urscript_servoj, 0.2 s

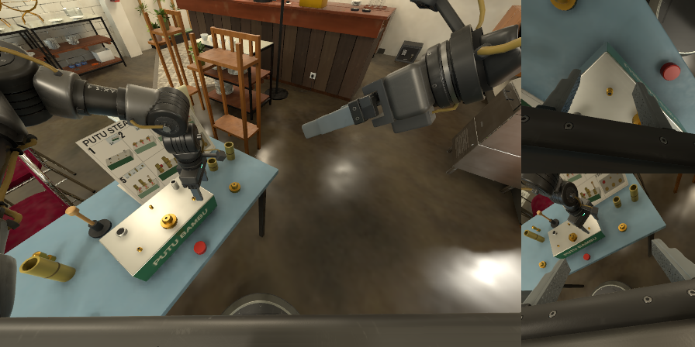R joints 147 47 -97 144 -47 11 -13, 383 -118 480, 45 58 -68, 68 -72 -16, 110. L joints 105 25 -117 110 -66 7 -98, 491 194 145, 0 1 -100, -100 2 0, 70. Torso joints 735. Base. Camera 128 -1 647, 65 0 -76, -1 -100 0
servoj([2.5685, 0.8270, -1.7001, 2.5063, -0.8253, 0.1918, -0.2340]) # right
rq_move(0) # right
servoj([1.8410, 0.4396, -2.0492, 1.9172, -1.1583, 0.1143, -1.7176]) # left
rq_move(93) # left
set_torso([0.735])
set_base([0.000, 0.000, 0.0000])

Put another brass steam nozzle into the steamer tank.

servoj([2.5674, 0.8287, -1.7004, 2.5059, -0.8248, 0.1920, -0.2360]) # right
servoj([1.7972, 0.3502, -2.0292, 1.7650, -1.1651, 0.1333, -1.5824]) # left
set_base([0.000, 0.000, 0.0003])
